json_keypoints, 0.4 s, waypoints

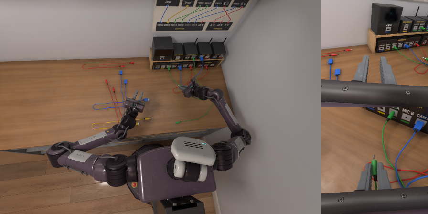R 569 -206 80, 57 42 -71, 59 -81 0, 10. L 500 101 187, 91 -36 -21, -37 -93 0, 21. Base. Camera 83 142 1149, 31 -16 -94, -12 -99 12
{"right": {"points": [500.1, -255.6, 164.7, 559.8, -193.3, 79.9, 577.5, -217.8, 79.8]}, "left": {"points": [391.4, 144.8, 211.4, 492.9, 82.4, 186.6, 507.9, 120.1, 186.6]}, "base": [0.0, 0.0, 0.000]}

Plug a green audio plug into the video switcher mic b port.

{"right": {"points": [574.4, -209.1, 160.5, 656.2, -185.1, 75.5, 659.5, -204.8, 75.5]}, "left": {"points": [391.4, 145.2, 211.1, 492.9, 82.8, 186.5, 507.9, 120.4, 186.5]}, "base": [-0.1, 0.1, 0.000]}
